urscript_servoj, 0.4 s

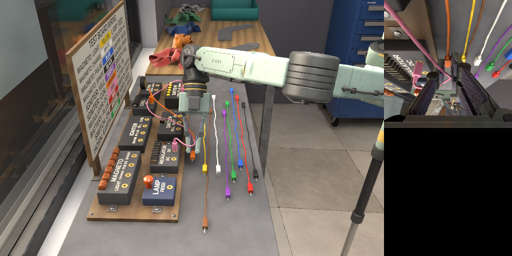R joints -44 110 98 101 91 103 37, 737 69 51, 3 52 -85, -100 2 -2, 11. Torso joints 606. Base. Camera 697 854 594, 5 -85 -52, -100 -4 -2
servoj([-0.7641, 1.9141, 1.7114, 1.7672, 1.5955, 1.8046, 0.6397])
rq_move(232)
set_torso([0.606])
set_base([0.000, 0.000, 0.0000])

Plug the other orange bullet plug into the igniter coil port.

servoj([-0.8879, 1.9488, 1.5089, 1.7747, 1.4930, 1.7712, 0.5015])
rq_move(255)
set_torso([0.605])
